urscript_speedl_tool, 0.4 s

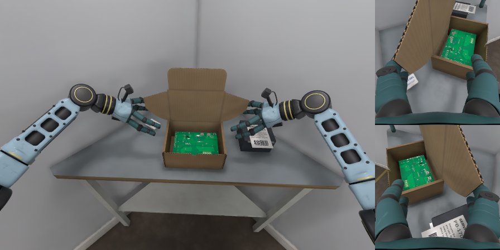R 190 445 440, -75 57 32, 39 0 92, 112, tips 19 -66 131, 19 66 131, -19 66 131, -19 -66 131. L -132 444 455, 78 57 24, 30 0 -95, 112, tips 19 66 132, 19 -66 131, -19 -66 131, -19 66 132. Base. Head 3 47. Camera 601, 0 73 68, 100 0 0

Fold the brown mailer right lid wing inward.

speedl(in_tool([0.005, -0.094, 0.018, -0.52, 0.00, 0.37]), a=5) # right
rq_move(0) # right
set_thumb([0.000, 0.000, 0.000]) # right
set_index([0.000, 0.000, 0.000]) # right
set_middle([0.000, 0.000, 0.000]) # right
set_ring([0.000, 0.000, 0.000]) # right
speedl(in_tool([0.000, 0.000, 0.000, 0.00, 0.00, 0.00]), a=5) # left
rq_move(0) # left
set_thumb([0.000, 0.000, 0.000]) # left
set_index([0.000, 0.000, 0.000]) # left
set_middle([0.000, 0.000, 0.000]) # left
set_ring([0.000, 0.000, 0.000]) # left
set_base([0.000, 0.000, 0.000])
set_head([0.00, 0.00])
